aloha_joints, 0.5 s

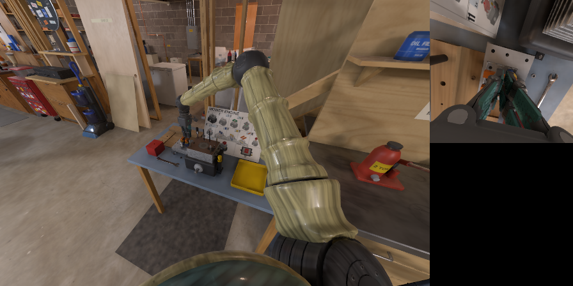R joints 120 24 25 73 -40 -58 -18, 911 -316 121, 0 2 -100, -58 82 1, 5. Torso joints 601. Base. Head -32 38. Camera 123 -47 683, 67 -42 -62, -53 -85 0
[2.098, 0.426, 0.445, 1.275, -0.702, -1.012, -0.322, 0.04, 0.601, 0.000, 0.000, 0.000, -0.560, 0.663]

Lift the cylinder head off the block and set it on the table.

[2.103, 0.427, 0.443, 1.279, -0.699, -1.015, -0.323, 0.00, 0.601, 0.000, 0.000, 0.000, -0.557, 0.662]
